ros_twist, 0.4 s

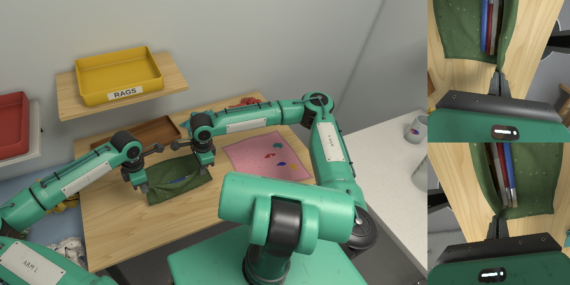R 510 -47 87, -6 5 -100, 100 0 -6, 3. L 502 166 106, -9 -5 -99, -100 1 8, 3. Base. Camera -68 157 921, 61 -27 -74, -39 -92 1

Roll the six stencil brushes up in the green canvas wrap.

right_twist: {linear: {x: 0.046, y: -0.001, z: -0.011}, angular: {x: 0.01, y: 0.27, z: 0.00}}
right_gripper: {position: 0.003}
left_twist: {linear: {x: 0.057, y: 0.002, z: -0.017}, angular: {x: 0.00, y: 0.28, z: 0.02}}
left_gripper: {position: 0.003}
cmd_vel: {linear: {x: 0.000, y: 0.000}, angular: {z: 0.000}}
